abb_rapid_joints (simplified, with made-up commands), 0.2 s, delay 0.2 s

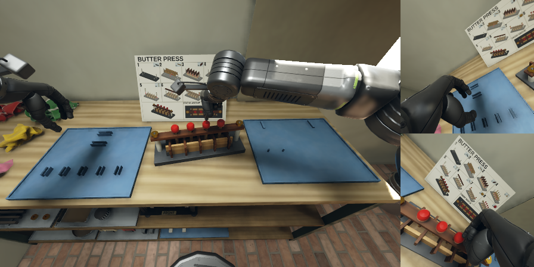R joints 113 17 -94 94 70 -72 66, 554 31 164, 0 0 -100, 97 26 0, 0, tips 21 44 81, 17 48 124, 7 44 74, -10 40 66, -22 38 60. L joints 146 87 -107 120 80 -89 46, 418 416 238, 0 -1 -100, -97 -26 0, 36, tips 15 -21 124, 24 -72 126, 7 -72 125, -10 -40 66, -21 -39 59. Torso joints 191. Base. Head 6 37. Camera 154 12 495, 69 8 -72, 10 -100 -1
T_ROB_R: MoveAbsJ [112.9,17.3,-94.4,93.7,70.0,-72.1,66.4], v10, fine, tool0;
T_ROB_R: g_MoveTo 0.0;
T_ROB_R: Set_thumb [21.4,43.7,80.6];
T_ROB_R: Set_index [17.3,48.3,124.4];
T_ROB_R: Set_middle [6.6,43.7,74.4];
T_ROB_R: Set_ring [-9.9,40.1,66.2];
T_ROB_R: Set_little [-22.2,38.4,59.6];
T_ROB_L: MoveAbsJ [145.9,87.4,-107.3,120.5,79.8,-89.2,45.8], v10, fine, tool0;
T_ROB_L: g_MoveTo 36.1;
T_ROB_L: Set_thumb [15.2,-21.2,124.5];
T_ROB_L: Set_index [23.6,-72.2,125.6];
T_ROB_L: Set_middle [6.7,-72.4,125.3];
T_ROB_L: Set_ring [-9.7,-40.1,66.0];
T_ROB_L: Set_little [-21.4,-39.3,59.3];
Set_torso [191.1];
Set_base [0.0,0.0,0.0];
Set_head [5.7,37.1];

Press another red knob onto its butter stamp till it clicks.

T_ROB_R: MoveAbsJ [110.9,17.2,-95.4,94.4,67.6,-71.0,67.9], v50, fine, tool0;
T_ROB_R: Set_thumb [21.4,43.8,80.6];
T_ROB_R: Set_index [17.3,46.6,123.8];
T_ROB_R: Set_middle [6.6,43.7,74.3];
T_ROB_R: Set_ring [-9.9,40.1,66.1];
T_ROB_R: Set_little [-22.7,38.5,60.2];
T_ROB_L: MoveAbsJ [145.8,87.3,-107.3,120.4,79.8,-89.1,45.8], v10, fine, tool0;
T_ROB_L: g_MoveTo 36.0;
T_ROB_L: Set_thumb [14.9,-20.9,124.5];
T_ROB_L: Set_index [24.3,-72.7,125.6];
T_ROB_L: Set_middle [6.7,-72.5,125.3];
T_ROB_L: Set_ring [-9.7,-40.1,65.6];
T_ROB_L: Set_little [-21.3,-39.3,59.3];
Set_base [0.1,0.0,0.0];
